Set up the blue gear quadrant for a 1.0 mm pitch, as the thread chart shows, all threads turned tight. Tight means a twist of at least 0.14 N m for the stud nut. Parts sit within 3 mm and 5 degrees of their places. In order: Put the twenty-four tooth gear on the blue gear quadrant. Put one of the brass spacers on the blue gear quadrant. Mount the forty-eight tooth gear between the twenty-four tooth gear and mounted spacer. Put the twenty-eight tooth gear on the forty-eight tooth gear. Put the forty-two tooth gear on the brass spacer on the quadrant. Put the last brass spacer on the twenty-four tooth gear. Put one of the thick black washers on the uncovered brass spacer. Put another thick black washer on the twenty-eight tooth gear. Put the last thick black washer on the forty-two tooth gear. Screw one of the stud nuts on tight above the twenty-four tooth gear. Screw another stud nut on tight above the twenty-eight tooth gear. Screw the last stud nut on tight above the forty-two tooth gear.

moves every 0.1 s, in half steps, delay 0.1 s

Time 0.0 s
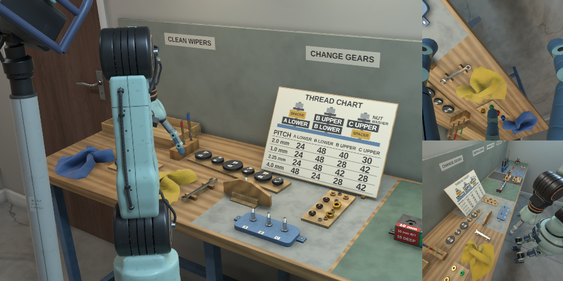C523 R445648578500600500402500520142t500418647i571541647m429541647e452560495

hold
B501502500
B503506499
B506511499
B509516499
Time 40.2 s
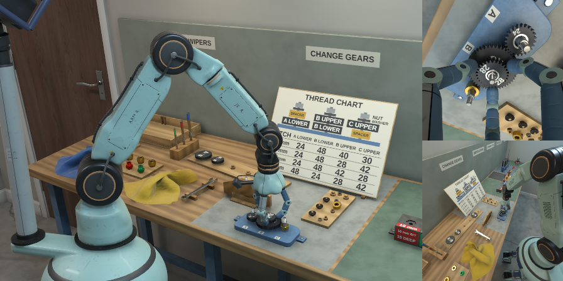C523 R526703572500600500543500590044t500469646i527515646m476514646e466577567

R500456500t500493500i506504500m492505500
R500440502500498500500t500488500i512507500m487508500
R496434509500492500500t500489500m487508500
R490438520500488500500t500493500
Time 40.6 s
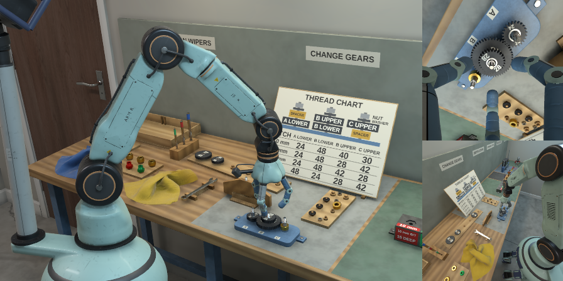C523 R525692573500600500540500591066t500458646i536520647m465520646e459573566

R485448536500484500500i503502500
R478458549500480502500
R473470564500474502500
R469480575500468500500m500500501
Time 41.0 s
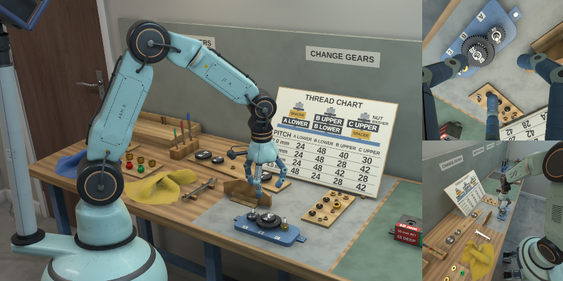C523 R521682583500600500526500597073t500456646i538522647m462522646e451569568

R462490590500462500500
R455496603502456500500
R452500609502454500500
R452500611502454500500
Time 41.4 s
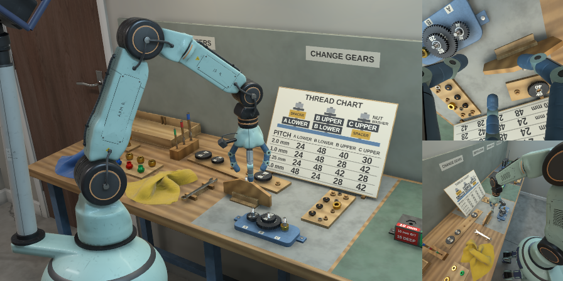C523 R511680605501600500494500600073t500456646i538522647m462522647e446569574

R451500613502452502500
R451500615502452502500
R451500615502454500500
R451502615502456500500
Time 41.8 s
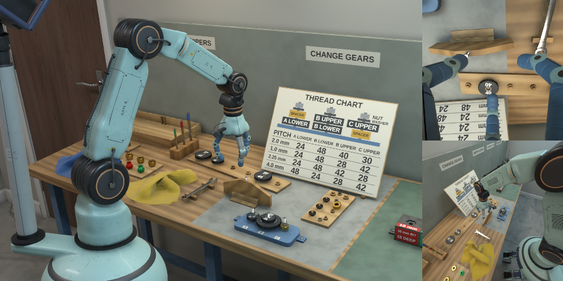C523 R501680630500600500459500591073t500456646i538522647m462522647e444572583

R451502615500456500500
R452500611502458500500
R451500613502458500500
R451500613502460500500
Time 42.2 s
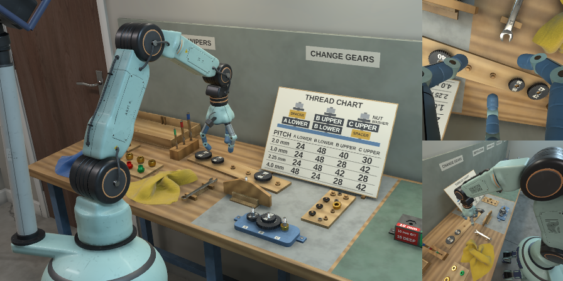C523 R490680655501600500432501573073t500456646i538522647m462522647e443577594

R454502609502464502500
R455504603502466502500
R459512594502470500500
R465520583502476500500
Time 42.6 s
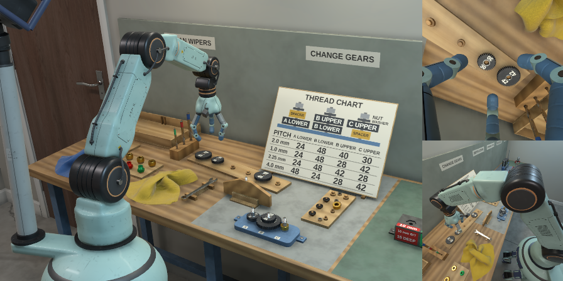C523 R480681678500600500415500553073t500456646i538522647m462522647e443586607

R470532571502480500500
R474542560502482500500
R481548547502484500500
R485550536502488500500
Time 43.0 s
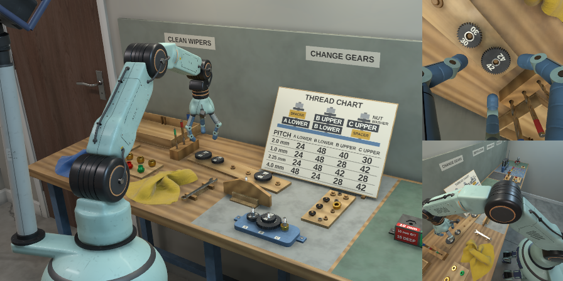C523 R474690692500600500409500540073t500456646i538522647m462522647e442597617

R491542523502492500500
R496528511
R497512504500498498500
hold
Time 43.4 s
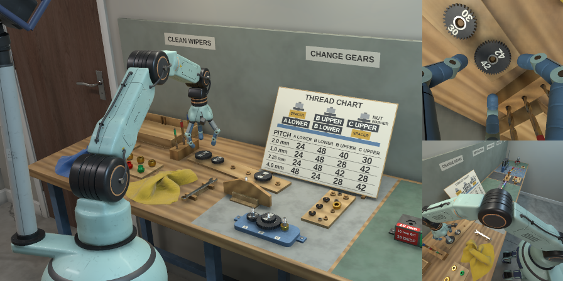C523 R473697695500600500407500537073t500456646i538522647m462522647e442601620

R500500500500500500500
hold
R502502500
R500510498
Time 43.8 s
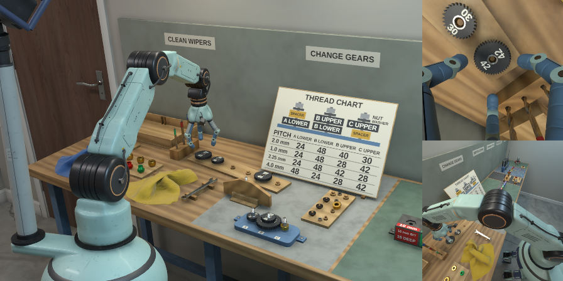C523 R473697695500600500407500537073t500456646i538522647m462522647e443602621

R500520498
R500528498
R500532500
R500530500
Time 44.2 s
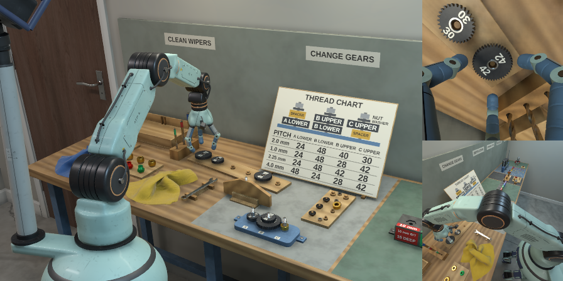C523 R473702695500600500407500537073t500456646i538522647m462522647e443604622

R500528500
R500526500
R500520500t500506500i495497500m505497500
R500510500500502500500t500510500i491495500
